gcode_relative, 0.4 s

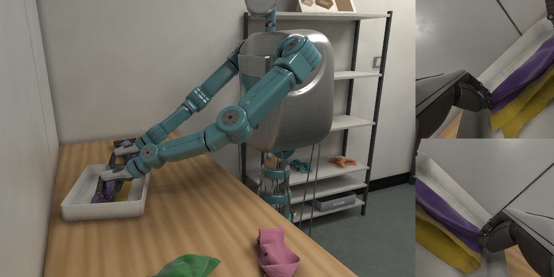R 654 -78 40, 34 -5 -94, 93 -13 34, 0, tips 17 43 123, 21 56 125, 4 51 124. L 685 155 41, 34 -5 -94, -93 13 -34, 0, tips 16 -41 125, 23 -52 126, 3 -46 124. Base. Camera 582 1173 532, -23 -93 -29, -97 24 -2

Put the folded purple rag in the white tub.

T1 G91 G1 X0.7 Y-0.6 Z2.2 A0.4 B2.6 C0.0 S9.5
T1 M100 (thumb) -3.3 -31.8 11.6
T1 M100 (index) 1.2 19.9 7.0
T1 M100 (middle) -0.2 13.7 3.7
T2 G91 G1 X1.1 Y-0.2 Z2.0 A0.3 B2.6 C0.0 S0.0
T2 M100 (thumb) -3.4 31.2 12.3
T2 M100 (index) 2.3 -23.0 8.2
T2 M100 (middle) -0.4 -16.6 4.9
